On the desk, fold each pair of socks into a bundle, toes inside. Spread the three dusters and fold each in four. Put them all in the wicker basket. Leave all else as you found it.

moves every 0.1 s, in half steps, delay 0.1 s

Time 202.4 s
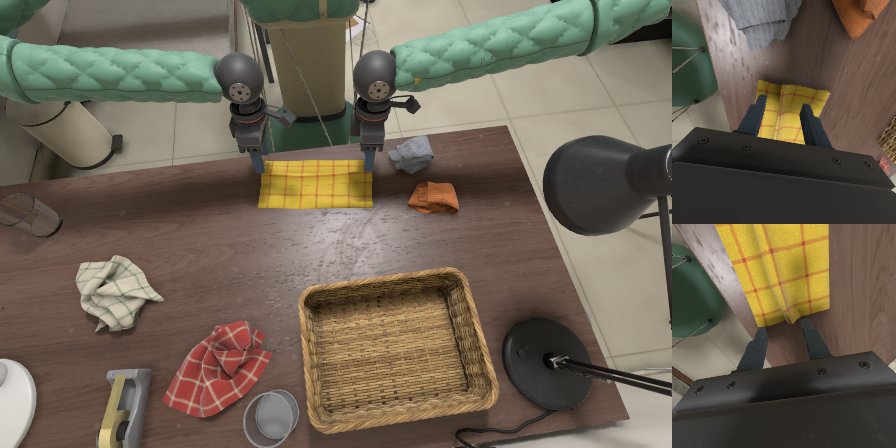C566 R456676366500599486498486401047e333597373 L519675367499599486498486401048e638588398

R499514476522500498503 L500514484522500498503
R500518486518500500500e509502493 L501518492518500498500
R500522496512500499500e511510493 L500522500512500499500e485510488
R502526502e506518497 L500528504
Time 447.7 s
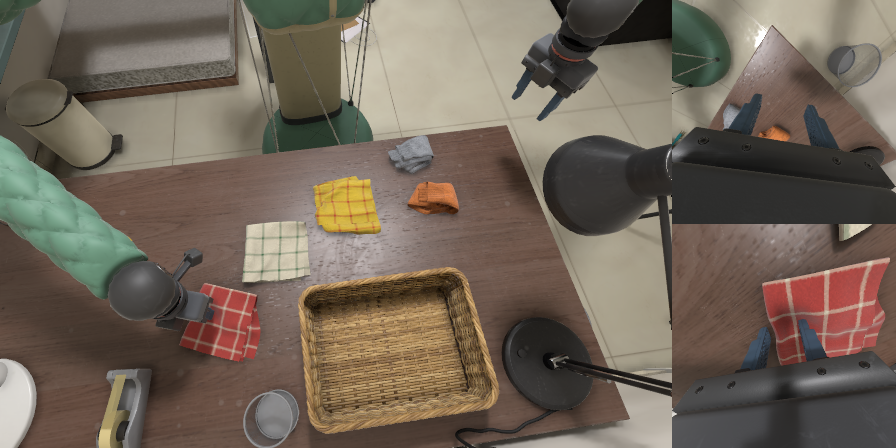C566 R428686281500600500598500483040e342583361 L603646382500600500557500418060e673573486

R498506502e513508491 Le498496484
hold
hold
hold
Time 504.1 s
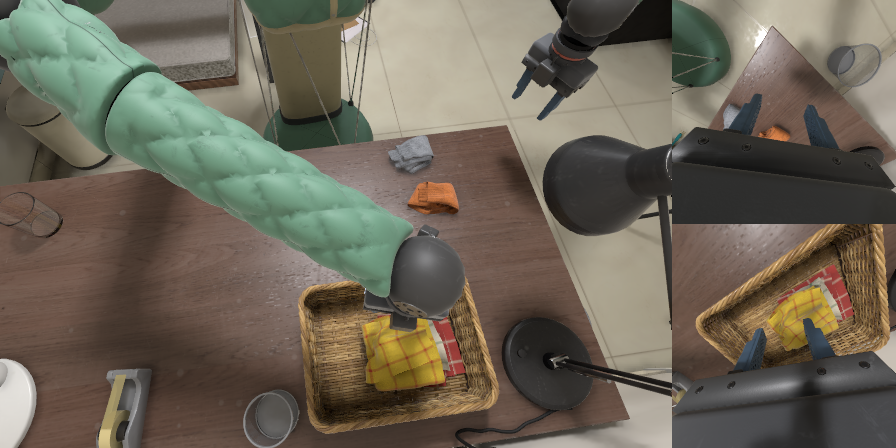C566 R526650282500600499598500479059e418555339 L603646382500600500557500418060e673572486

R519490579500534500505
R523494579500534500500
R524496575500534500506
R524500571502536500500
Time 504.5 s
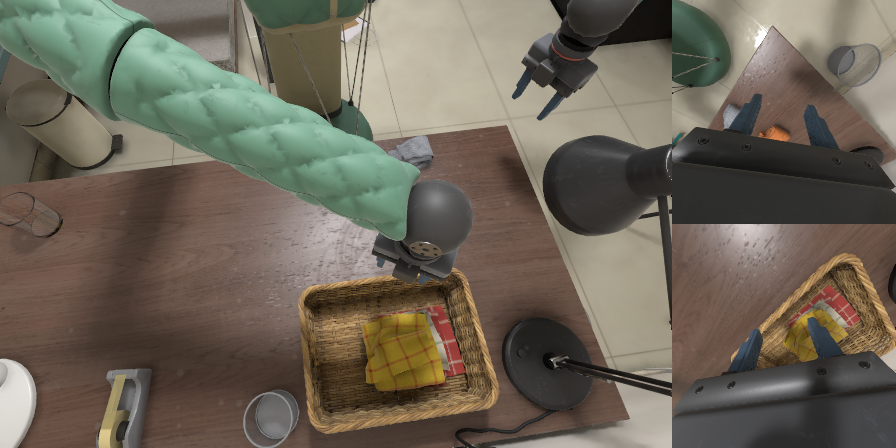C566 R531649298500600499589500455070e419548341 L603646382500600500557500418060e673572486

R526500569500536500505e536486504
R530504570500534498500e540486504
R532504570500534498505
R533508568500534500500
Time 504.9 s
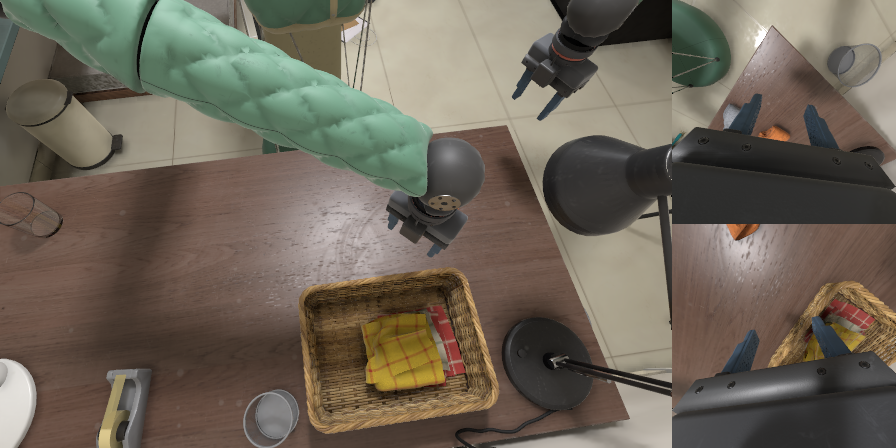C566 R537650313500600500574500433080e425543343 L603646382500600500557500418060e673572485

R533508566500534500505
R535510566502536500500
R535512564502536500506
R535514562500534500500e557494508
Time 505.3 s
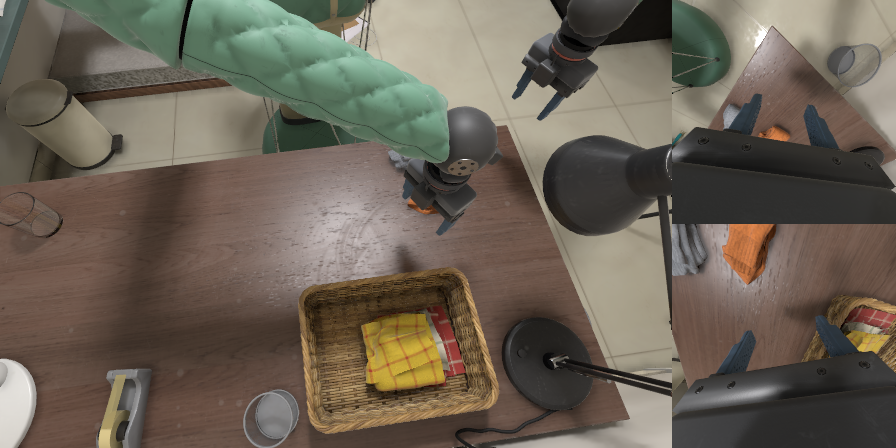C566 R545653327500600500554500416091e433540345 L603646382500600500557500418060e673572485

R534516558498534498504
R534524556500534498500
R532536552500534500503
R533548548500534500500
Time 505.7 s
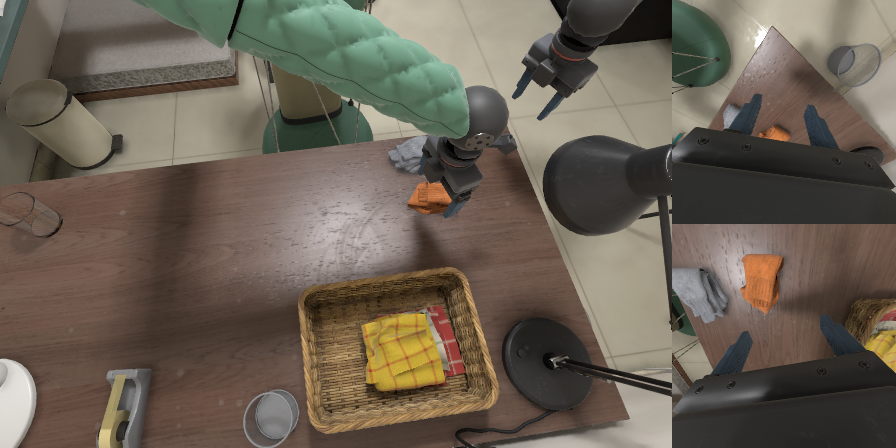C566 R553658339500600500532500405098e445538347 L603646383500600500557500418060e673572485

R528552541500530500500
R522546535500524500500
R517534526500518498500
R508516515500510498500e530518501
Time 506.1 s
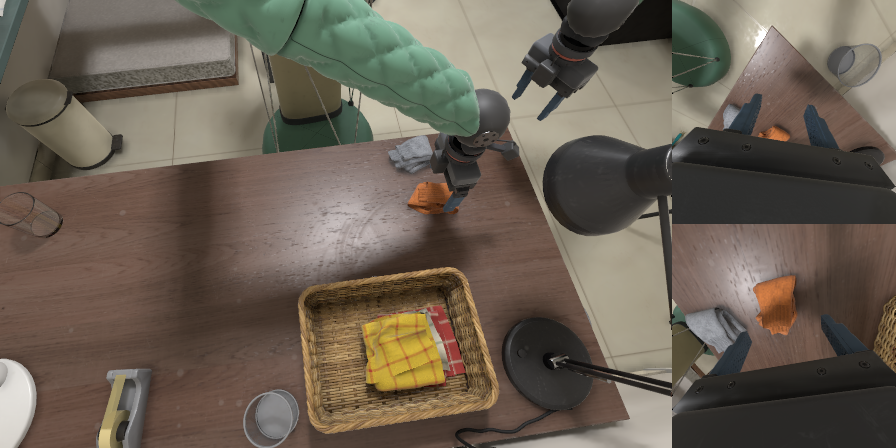C566 R559668347500600500511500401098e454541348 L603646382500600500557500418060e673572485

R500502504500502500503
hold
hold
hold
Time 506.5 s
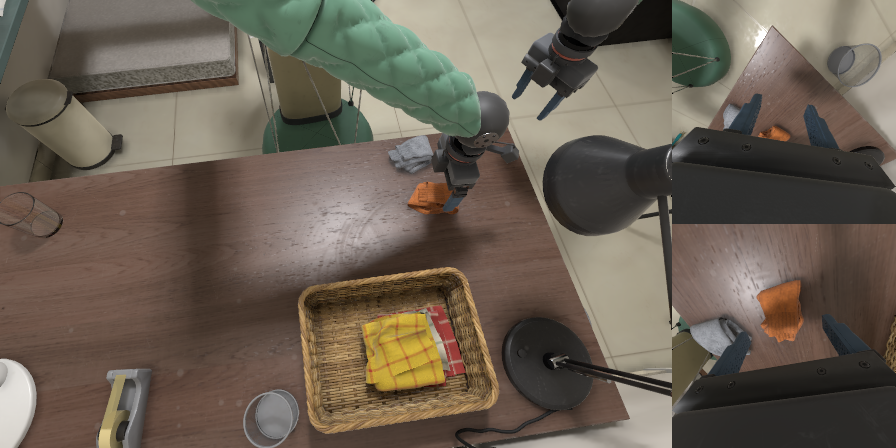C566 R559670348500600500509500400101e456541349 L603646382500600500557500418060e673572485

hold
R498506502
R496516502
R494526501
R494534501
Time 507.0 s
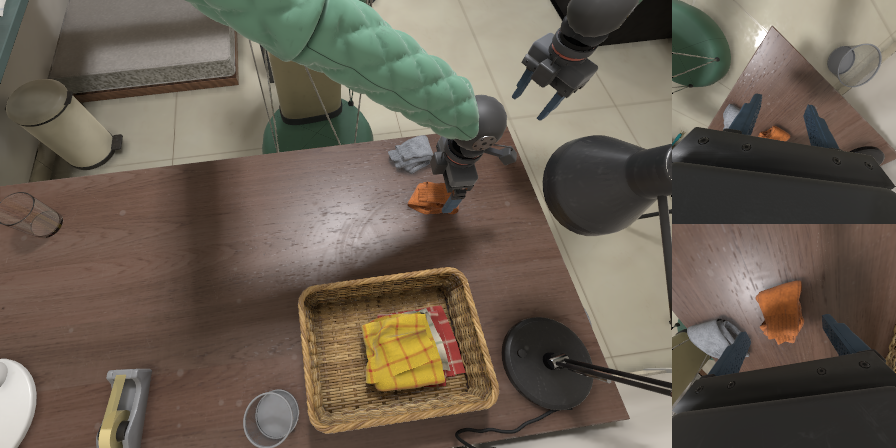C566 R559674348500600500509500400101e456543348 L603646382500600500557500418060e673572485

R494540501
R494542501500500500496
R496538502
R498534504
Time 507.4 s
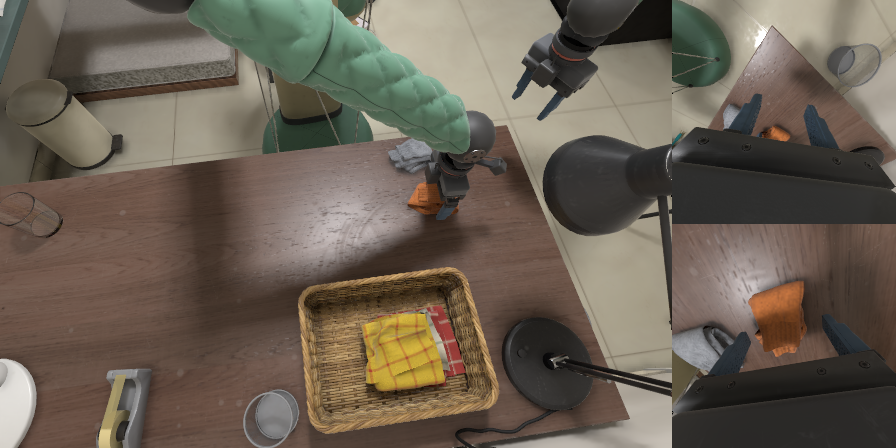C566 R558683348500600500509500400097e458549347 L603646382500600500557500418060e673572485

R498528502
R498520502
R496510502
hold
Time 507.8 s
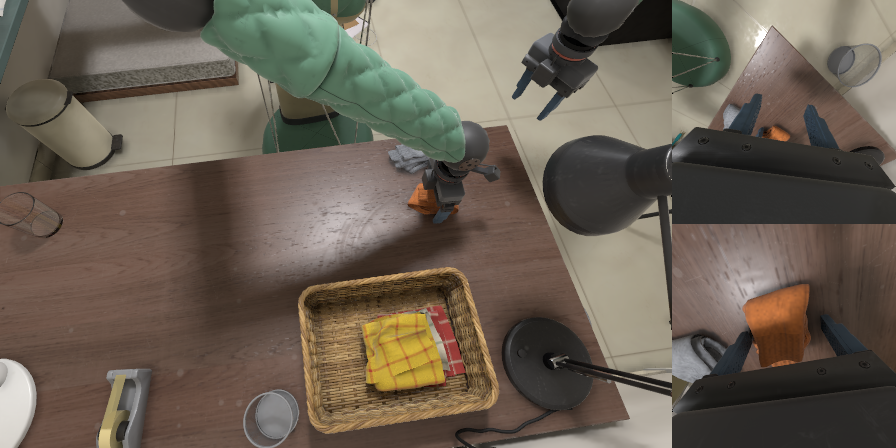C566 R558688348500600500509500400097e460552346 L603646382500600500557500418060e673572485

R498498500
hold
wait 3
R498496502498500500489
hold
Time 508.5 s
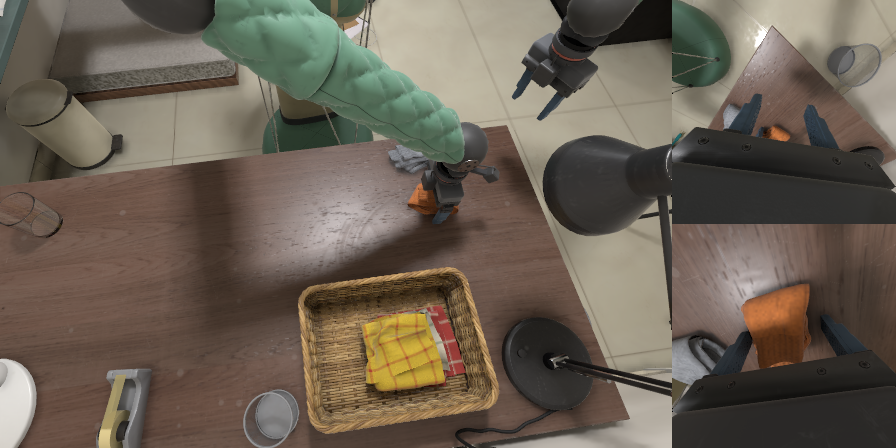C566 R558688348500600500509500400097e460552346 L603646382500600500557500418060e673572485

hold
hold
R498496502500500500490
hold
